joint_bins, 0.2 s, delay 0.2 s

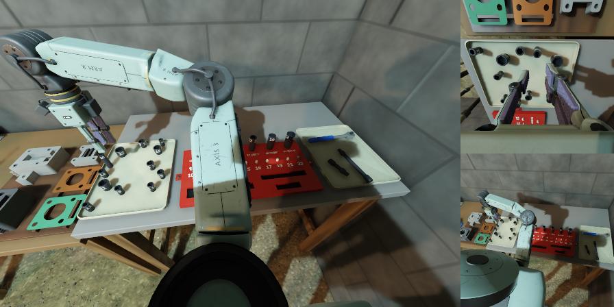R joints 10 114 -84 84 -66 98 -12, 664 316 113, -1 -1 -100, 100 -2 -1, 31. Torso joints 580. Base. Camera 235 -12 460, 68 -11 -73, -16 -99 0

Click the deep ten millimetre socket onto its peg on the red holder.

126 126 126 128 126 126 129 65 128 128 128 128
